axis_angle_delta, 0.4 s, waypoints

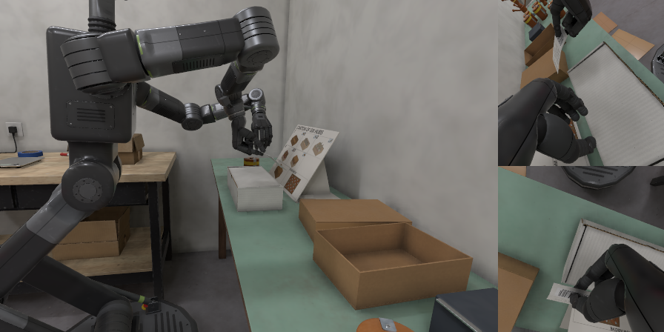R 464 -46 201, 75 -42 -51, -45 25 -86, 0, tips 15 38 123, 17 49 125, 6 45 62, -10 43 56, -22 42 51. L 542 177 188, 0 0 -100, 19 98 0, 31, tips 15 -24 125, 21 -70 126, 4 -70 125, -13 -71 122, -28 -72 109. Base. Camera 123 -853 343, 34 92 -21, 94 -34 2

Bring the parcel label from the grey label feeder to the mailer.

right position: -0.5 10.6 -0.1; rotation: -0.31 -0.95 0.09 2.2; thumb: 0.3 1.0 -0.3; index: 0.2 -0.7 -0.3; middle: 0.0 0.0 0.1; ring: 0.0 0.0 0.0; little: 0.0 0.0 0.0
left position: 0.0 0.0 0.0; thumb: 0.0 0.0 0.0; index: 0.0 0.0 0.0; middle: 0.0 0.0 0.0; little: 0.0 0.0 0.0
base: 0.0 0.0 0.0
